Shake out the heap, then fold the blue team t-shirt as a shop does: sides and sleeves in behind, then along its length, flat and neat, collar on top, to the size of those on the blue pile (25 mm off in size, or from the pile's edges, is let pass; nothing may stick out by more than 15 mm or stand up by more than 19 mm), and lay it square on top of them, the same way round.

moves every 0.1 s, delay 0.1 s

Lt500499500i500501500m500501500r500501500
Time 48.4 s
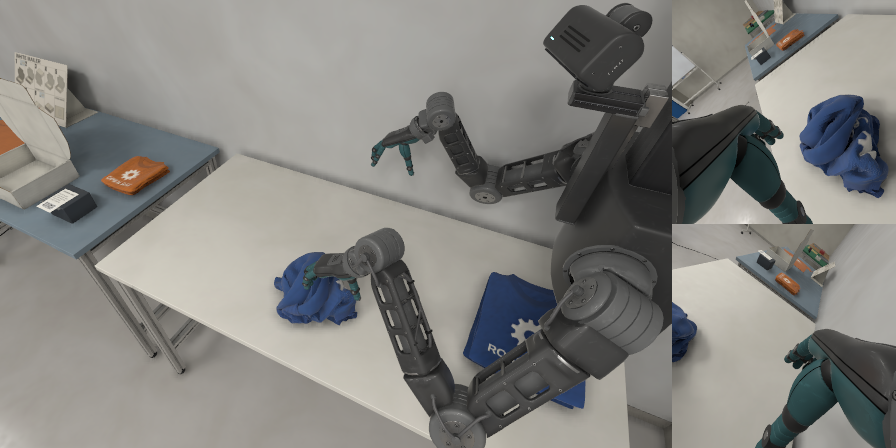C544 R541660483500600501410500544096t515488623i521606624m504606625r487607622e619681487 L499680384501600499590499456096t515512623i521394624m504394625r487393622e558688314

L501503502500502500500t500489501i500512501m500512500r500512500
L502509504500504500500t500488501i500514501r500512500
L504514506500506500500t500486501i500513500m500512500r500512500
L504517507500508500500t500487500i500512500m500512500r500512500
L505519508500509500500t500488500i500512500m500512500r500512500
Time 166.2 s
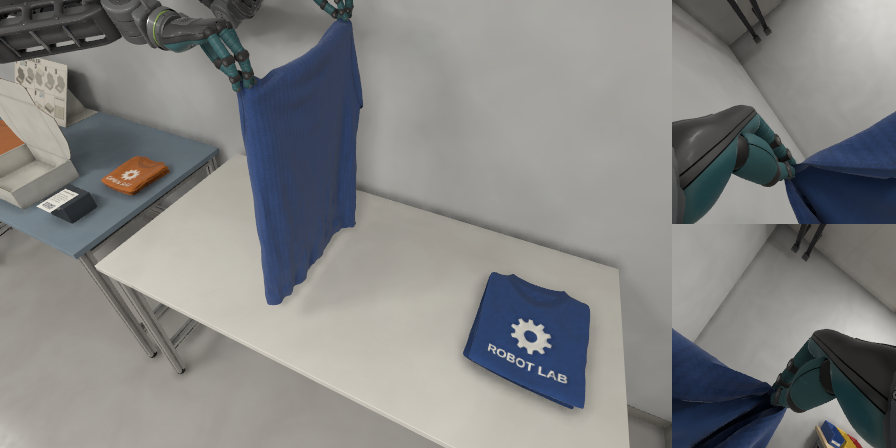C544 R461563404558577472569436466000t517540625i522552626m508551626r488547621e326551413 L503563491557577472431564533000t516456624i522447626m504454624r487453622e414578584

hold
hold
hold
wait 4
R497463503499499497500 L497463502498500497500
R494427507497500495500e497473493 L492427504497500494500
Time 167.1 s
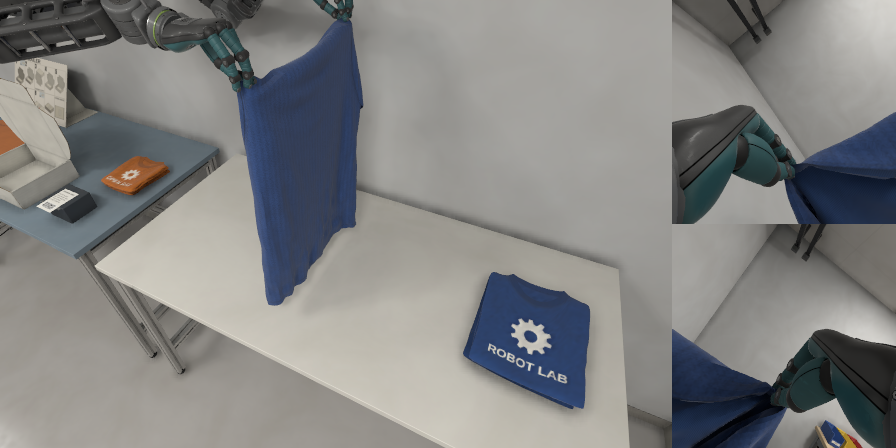C544 R461563404558577472569436466000t517540625i522552626m508551626r488547621e326551413 L503563492558577472431564533000t516456624i522447626m504454624r487453622e414578584

R493410506496500494500 L491410504497500493500
R493428505497500495500 L491429504498500495500
R498486501500500499500 L498486501499500499500
R505547498502500503500e500515502 L506547498501500503500e493516507
R508582496503500506500e501525505 L509582496503500506500e487526511
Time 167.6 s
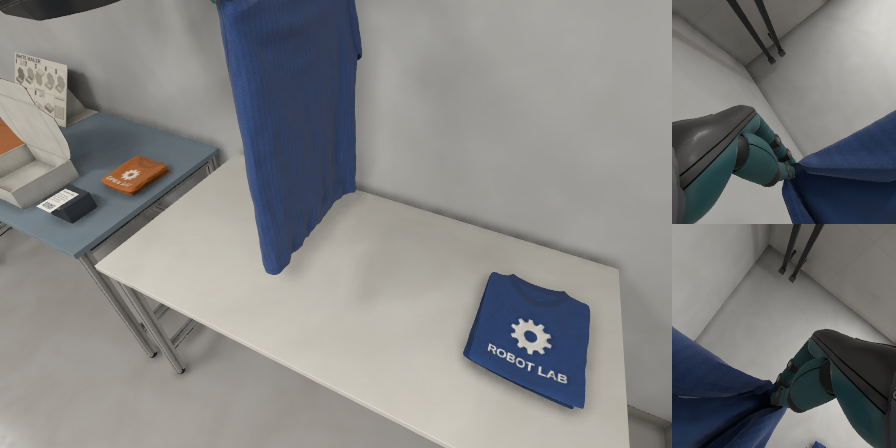C544 R459540406562573470565431468000t517540625i522552626m508551626r488547621e326543411 L501540492562572470435569531000t516456624i522447626m504454624r487453622e418571582

R508572496503500505500e503523506 L509572496503500505500
R502515499501500501500e500504501 L502515499501500501500
R495454503498500496500 L494454503498500497500
R493418503496500494500 L492418504496500494500
R492430504497500495500 L491429504498500495500
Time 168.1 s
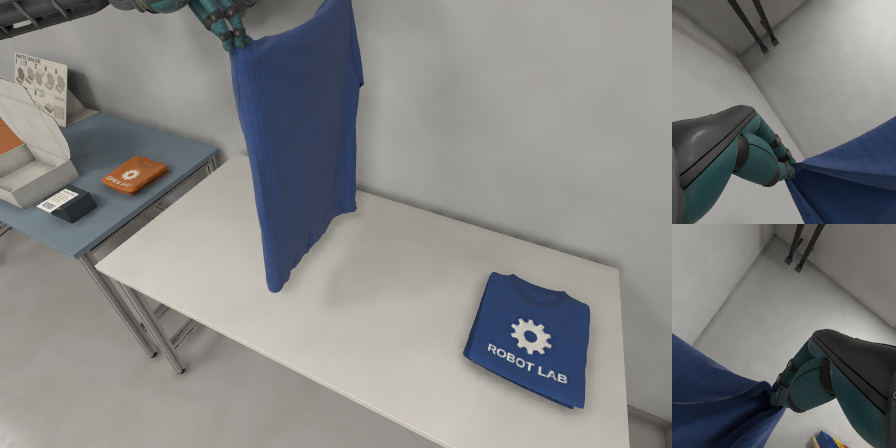C544 R459539406562572470565431469000t517540625i522552626m508551626r488547621e326543411 L501539492562572469435569531000t516456624i522447626m504454624r487453622e418571582

R498485501500500499500e500494499 L498485501500500499500
R505546497502500504500e500513502 L505546497502500503500
R508581496503500506500e501526505 L509582496503500506500
R508578496503500505500e503525506 L509578496503500505500
R505549497502500504500 L506549497502500504500
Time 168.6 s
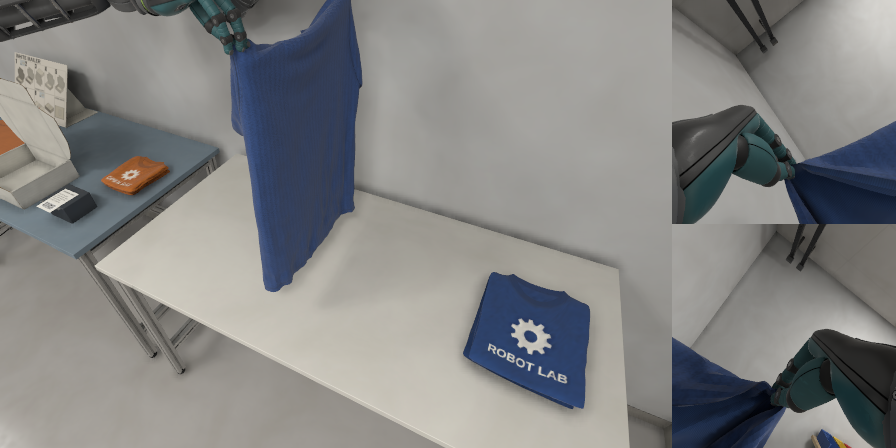C544 R460553405560575471567434467000t517540625i522552626m508551626r488547621e326546411 L502553492559575471432566533000t516456624i522447626m504454624r487453622e416574582

R502518500 L502519499
hold
R500500500
hold
hold
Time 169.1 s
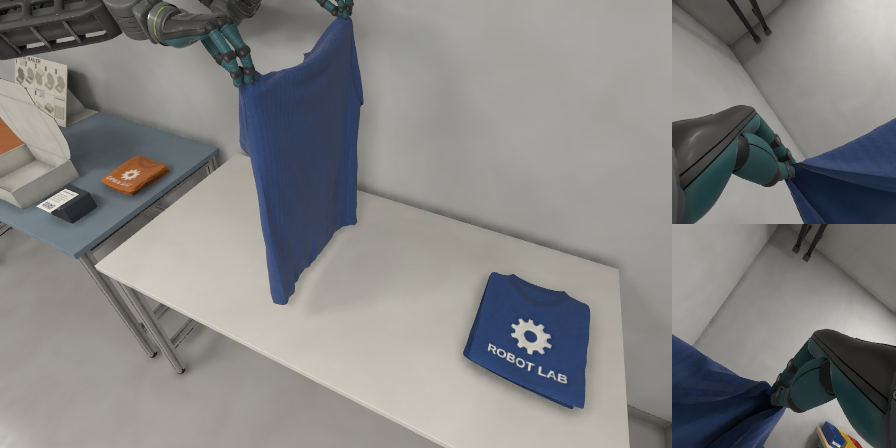C544 R461562405558577472569436467000t517540625i522552626m508551626r488547621e327549413 L503562491558577472431564533000t516456624i522447626m504454624r487453622e414578583

hold
hold
hold
hold
R500499499
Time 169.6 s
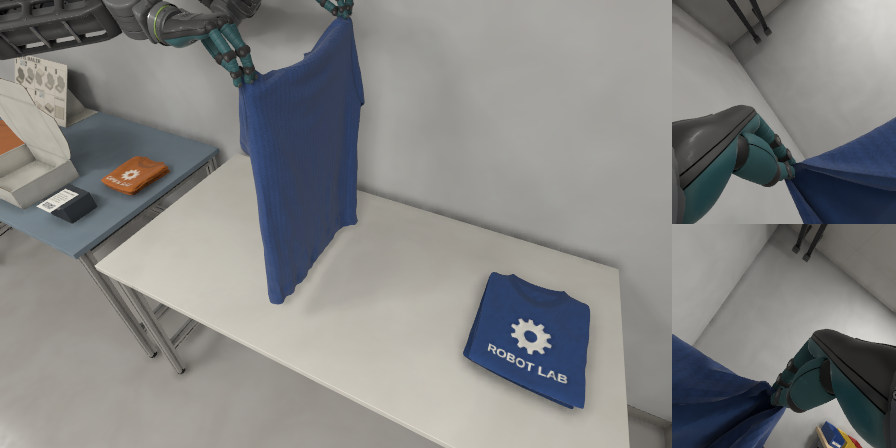C544 R461562404558577472569436467000t517540625i522552626m508551626r488547621e327549413 L503562491558577472431564533000t516456624i522447626m504454624r487453622e414578583

hold
hold
hold
hold
hold
hold
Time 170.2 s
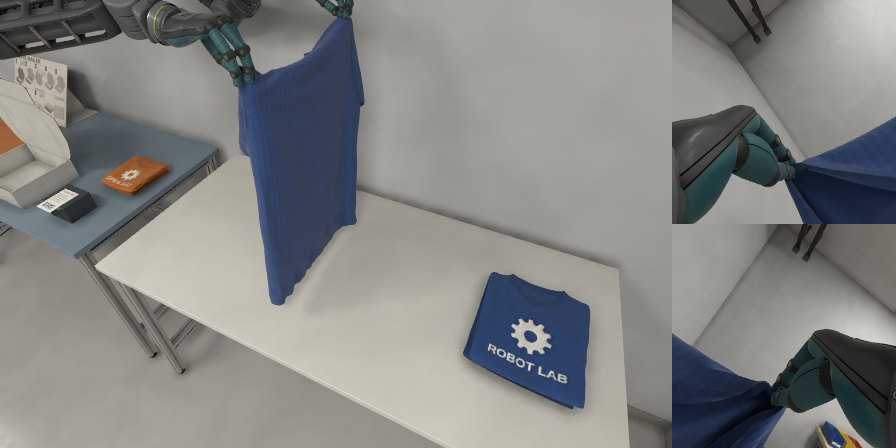C544 R461562404558577472569436467000t517540625i522552626m508551626r488547621e327549412 L503562491558577472431564533000t516456624i522447626m504454624r487453622e414578583

hold
hold
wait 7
Le494505493
Le489509487
hold
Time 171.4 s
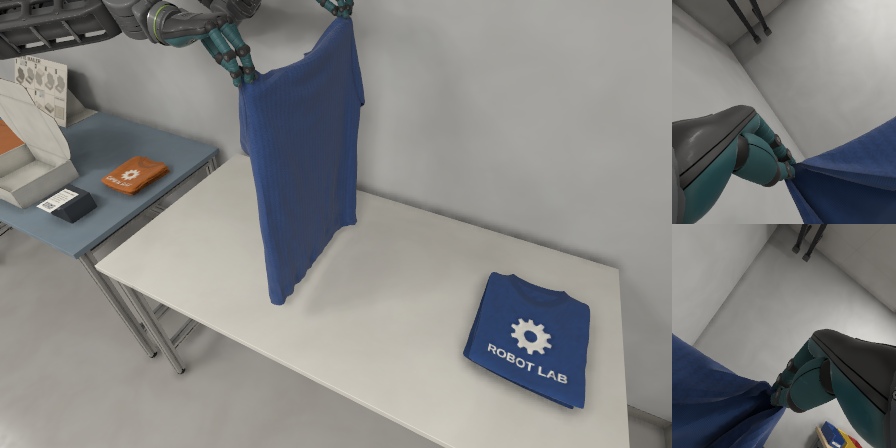C544 R461562404558577472569436467000t517540625i522552626m508551626r488547621e327549412 L503562492558577472431564533000t516456624i522447626m504454624r487453622e413579582

Le495504494
hold
hold
hold
L501499500
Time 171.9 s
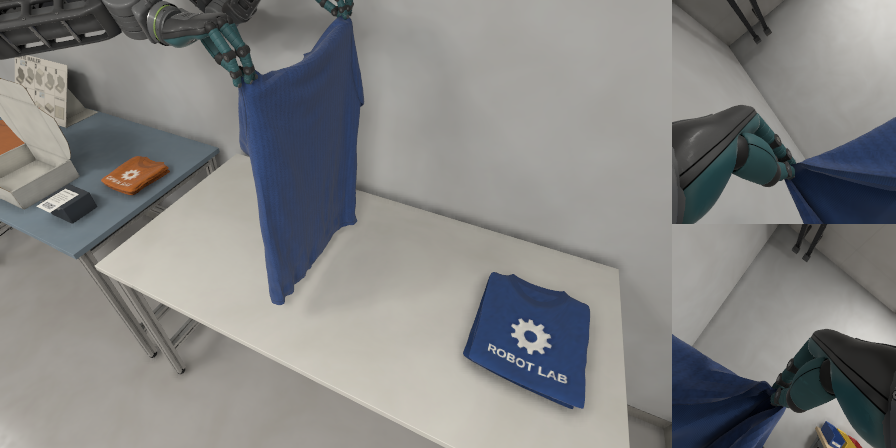C544 R461562404558577472569436467000t517540625i522552626m508551626r488547621e327549413 L503562491557577472431564534000t516456624i522447626m504454624r487453622e410581579

hold
hold
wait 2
B503500500
B510500500
B522500500
